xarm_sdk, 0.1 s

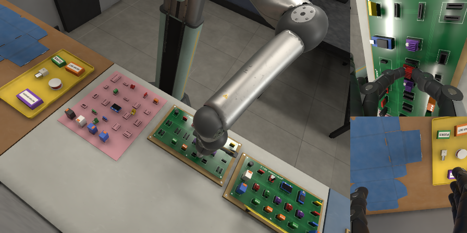R 536 -448 334, 0 0 -100, 0 100 0, 126, tips 0 -75 145, 23 74 147, 0 74 147, -23 74 147. L 420 472 58, -37 -2 -93, 93 4 -37, 7, tips 0 13 144, 23 -88 141, 0 -12 147, -23 -78 145. Base. Camera 795 484 728, -51 -21 -84, -56 82 13
right.set_servo_cartesian([535.8, -447.7, 333.5, 180.0, -0.1, -180.0])
right.set_gripper_position(850)
right.move_thumb(0.0, -75.3, 145.1)
right.move_index(23.0, 73.6, 146.7)
right.move_middle(0.0, 73.6, 146.7)
right.move_ring(-23.0, 73.6, 146.7)
left.set_servo_cartesian([420.4, 472.1, 57.6, -158.3, 0.3, 92.5])
left.set_gripper_position(44)
left.move_thumb(0.0, 12.7, 143.9)
left.move_index(23.0, -87.8, 140.8)
left.move_middle(0.0, -11.6, 146.7)
left.move_ring(-23.0, -78.2, 145.1)
base.move(0.0, 0.0, 0.0)

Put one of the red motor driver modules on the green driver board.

right.set_servo_cartesian([536.0, -447.6, 333.5, 179.9, -0.1, -180.0])
left.set_servo_cartesian([419.6, 472.1, 52.7, -157.3, 0.1, 93.1])
left.set_gripper_position(0)
left.move_thumb(0.0, -6.1, 135.0)
left.move_index(23.0, -87.8, 141.1)
left.move_middle(0.0, 20.4, 127.6)
left.move_ring(-23.0, -78.1, 145.2)
base.move(0.0, -0.1, 0.0)
